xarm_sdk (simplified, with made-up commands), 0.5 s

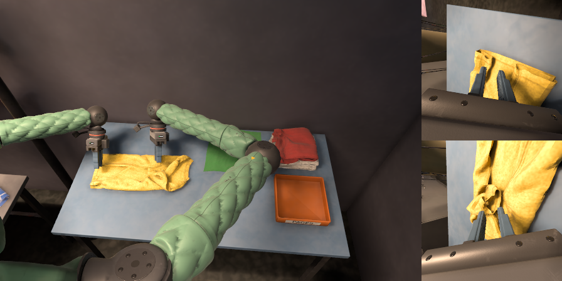R 684 -246 68, -63 13 -77, 77 27 -58, 24. L 706 10 52, -62 15 -77, 76 -16 -63, 22. Base. Camera -86 -366 1097, 63 -9 -77, -15 -99 -1
right.set_servo_cartesian([684.2, -246.2, 67.7, -143.0, -15.9, 98.0])
right.set_gripper_position(186)
left.set_servo_cartesian([705.5, 10.0, 52.2, -140.6, -0.9, 77.4])
left.set_gripper_position(172)
base.move(0.0, 0.0, 0.0)

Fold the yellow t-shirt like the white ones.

right.set_servo_cartesian([696.4, -259.5, 98.7, -154.8, -12.6, 97.4])
right.set_gripper_position(209)
left.set_servo_cartesian([728.9, 15.4, 91.0, -154.8, 3.3, 71.8])
left.set_gripper_position(226)
